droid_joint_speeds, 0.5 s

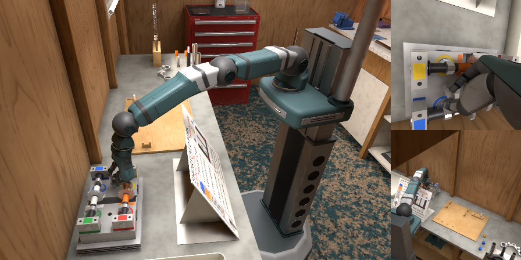R joints -15 79 32 54 -113, 787 154 130, 56 -42 -71, -34 67 -66, 8, tips 15 29 124, 16 59 125, 6 44 66. Torso joints 759. Base. Camera 736 914 846, -25 -78 -58, -96 29 2

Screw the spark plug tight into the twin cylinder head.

[0.06, -0.01, 0.01, -0.28, 2.08, 1.00, 0.002, 0.000, -0.001, 0.000, 0.000, 0.000, 0.000, 0.001, -0.005, 0.000, 0.000, 0.000, 0.000]
